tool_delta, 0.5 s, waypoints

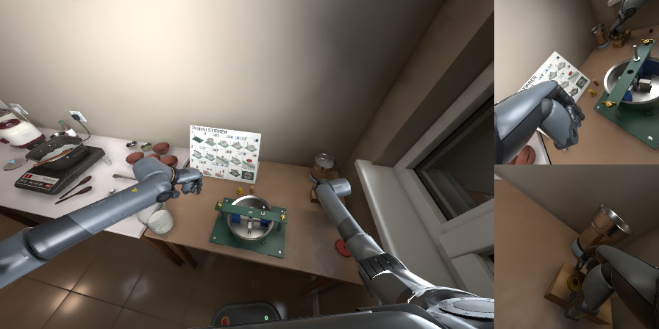R 392 752 509, -1 100 0, 28 1 96, 26, tips 17 17 108, 27 76 109, 6 44 75, -13 40 67. L -202 550 388, 1 100 0, -59 1 -81, 0, tips 24 -44 81, 23 -47 123, 6 -43 75, -13 -40 67. Base. Head -4 46. Camera 799, 0 72 69, 100 0 0

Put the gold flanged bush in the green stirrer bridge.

R500500511499500500499t500501500i500499500m500500500r500500500 L500500500t500500500i500500500m500500500r500500500 B500500500
